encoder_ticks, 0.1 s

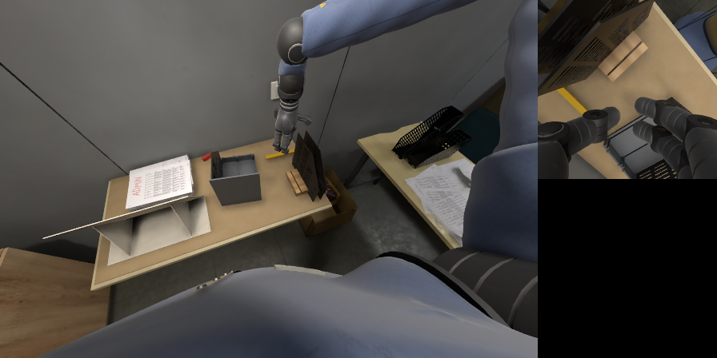R joints 114 31 -119 121 -67 10 29, 640 -123 1198, 0 -1 -100, -84 54 0, 15, tips 0 -20 176, 15 18 178, -15 18 178. Torso joints 926. Base. Head -5 56. Camera 128 -12 1729, 55 -5 -83, -9 -100 0
3349,2405,697,3428,1284,2159,2379,15,0,-20,176,15,18,178,-15,18,178,926,0,0,2048,1991,2686

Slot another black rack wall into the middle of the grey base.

3351,2449,693,3435,1272,2157,2512,15,0,-20,176,15,18,178,-15,17,178,926,0,0,2048,1991,2686
